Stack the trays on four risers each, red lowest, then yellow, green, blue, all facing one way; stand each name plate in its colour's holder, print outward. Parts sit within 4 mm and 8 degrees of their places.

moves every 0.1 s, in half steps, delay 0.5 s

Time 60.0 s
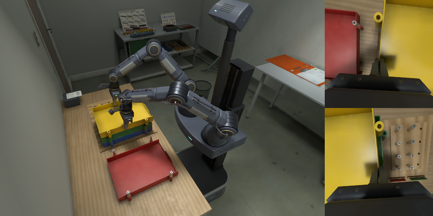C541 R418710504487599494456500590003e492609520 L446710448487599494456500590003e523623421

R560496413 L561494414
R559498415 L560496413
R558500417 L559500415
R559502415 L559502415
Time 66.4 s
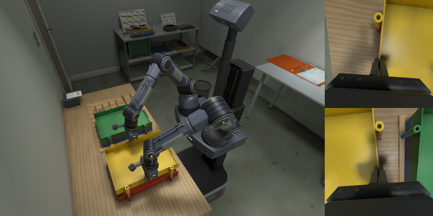C541 R454720427488599494457500590003e500614479 L481720370487599494457500590003e551614381

hold
hold
hold
hold
hold
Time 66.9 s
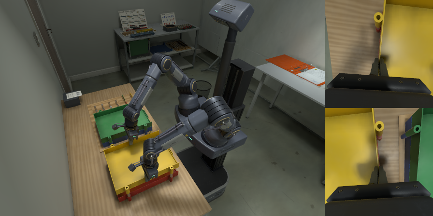C541 R454720427488599494456500590004e500614479 L481720370487599494457500590003e551614381

hold
R502494501 L502494501
R502474501 L502472501
R501450503 L502446501
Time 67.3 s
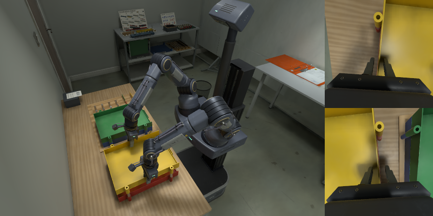C541 R453720427487599494457500590036e500614479 L481720370487599494457500590040e551614381

R499440506 L511430501
R492448514499500502500 L525428498
R470460537500502504500 L552430493
R449474563498504508500 L577434489
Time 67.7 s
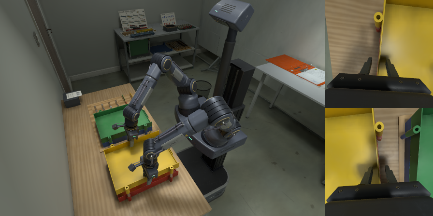C541 R453718426487599494457500590036e501613479 L481718370488599494457500590040e552614381

R435484580496504509500 L594438486
R433490584496504509500 L596444487
R428496586496506509500 L599448486
R429498584498506510500 L601452485
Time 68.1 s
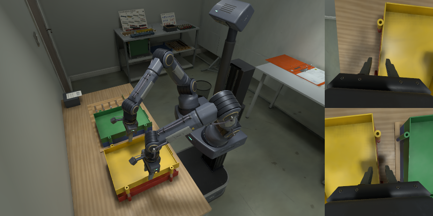C541 R451708430486599494457499590036e503609485 L487704369487599494457500590040e562607384

R431500583497506512500 L601456485
R431502583497504512500 L602456483
R430504585495504511500 L604458484
R429504584496506509500 L604462484
